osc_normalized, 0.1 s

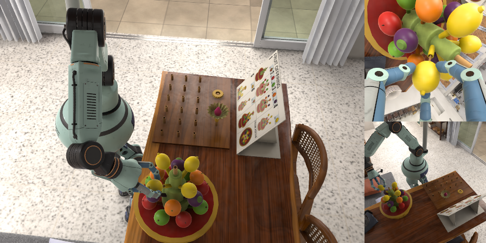R 49 -524 1094, 62 -14 -77, 75 -19 64, 40, tips 0 -26 146, 25 14 147, -25 15 146. Base. Camera -29 -1016 1997, 21 60 -77, 95 -32 1

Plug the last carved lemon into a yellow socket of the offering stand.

[0.025, 0.008, -0.025, 0.000, 0.000, 0.000, 0.66, 0.000, 0.000, 0.000, 0.000, 0.000, 0.000, 0.000, 0.000, 0.000, 0.000, 0.000, 0.000]
